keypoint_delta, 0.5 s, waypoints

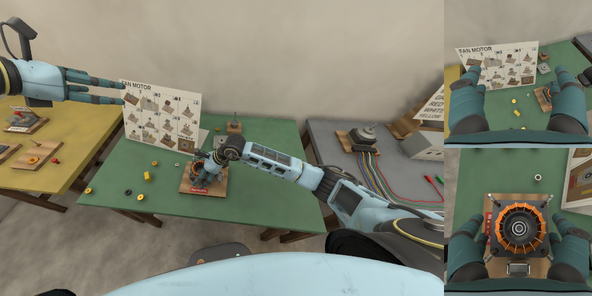R -86 554 302, -57 82 6, 9 -1 100, 108, tips 18 -62 131, 19 62 131, -19 62 131, -19 -62 131. L -306 202 345, 35 57 74, 90 0 -43, 112, tips 19 66 131, 19 -66 131, -19 -66 131, -19 66 131. Base. Camera 1442, 0 79 61, 100 0 0

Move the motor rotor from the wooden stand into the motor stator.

R500455500499499495500499504t500500500i500500500m500500500r500500499 L500500500500500500500500500 B500500500
